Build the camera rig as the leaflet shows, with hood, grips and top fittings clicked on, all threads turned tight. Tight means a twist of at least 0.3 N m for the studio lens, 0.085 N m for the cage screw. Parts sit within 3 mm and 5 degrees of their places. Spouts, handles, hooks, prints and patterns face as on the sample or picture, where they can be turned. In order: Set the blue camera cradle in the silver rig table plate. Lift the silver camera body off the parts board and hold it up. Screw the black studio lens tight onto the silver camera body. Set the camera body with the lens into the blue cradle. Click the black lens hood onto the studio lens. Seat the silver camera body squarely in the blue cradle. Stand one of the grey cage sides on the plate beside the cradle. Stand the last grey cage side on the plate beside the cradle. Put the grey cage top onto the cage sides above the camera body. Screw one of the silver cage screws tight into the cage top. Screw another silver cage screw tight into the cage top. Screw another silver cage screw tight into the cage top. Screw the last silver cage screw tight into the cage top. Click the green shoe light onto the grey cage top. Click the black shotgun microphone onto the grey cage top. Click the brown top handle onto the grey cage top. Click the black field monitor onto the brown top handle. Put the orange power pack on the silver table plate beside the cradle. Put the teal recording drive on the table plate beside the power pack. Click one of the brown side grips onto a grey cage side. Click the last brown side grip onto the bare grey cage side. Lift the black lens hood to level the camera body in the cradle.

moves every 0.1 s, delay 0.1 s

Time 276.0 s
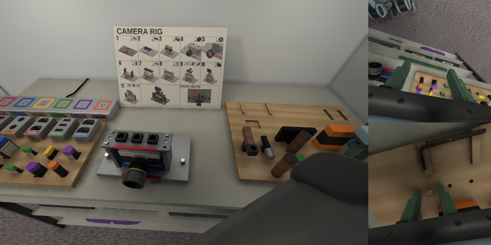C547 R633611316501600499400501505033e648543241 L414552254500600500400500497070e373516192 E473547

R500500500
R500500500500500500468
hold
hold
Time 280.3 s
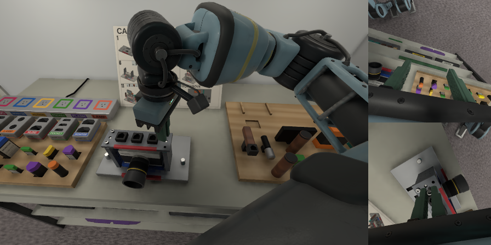C547 R490577311500600500467500406008e564537331 L414552254500600500400500497070e373516192 E473547

R500502492
hold
hold
hold
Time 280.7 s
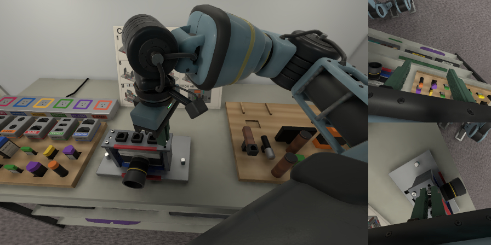C547 R490577309502600500467500406008e562537331 L414552254500600500400500497070e373516192 E473547

R500501501
R500503501500500501500
R500504501500500502500
R500504500
R500504500
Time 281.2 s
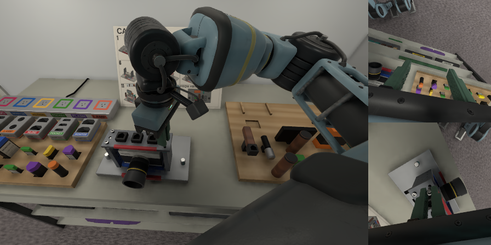C547 R490578309501600499467500406008e563537331 L414552254500600500400500497070e373516192 E473547

R500505500
R500504500
R500504500
R500504500
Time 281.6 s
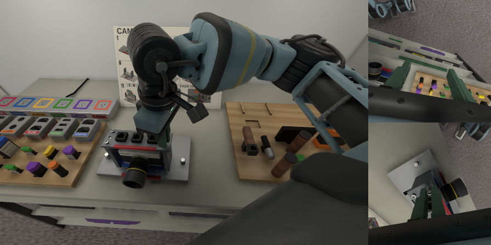C547 R490580309500600499467500406008e563539331 L414552254500600500400500497070e373516192 E473547

R500505500
R500505501
R501505501
R501504500
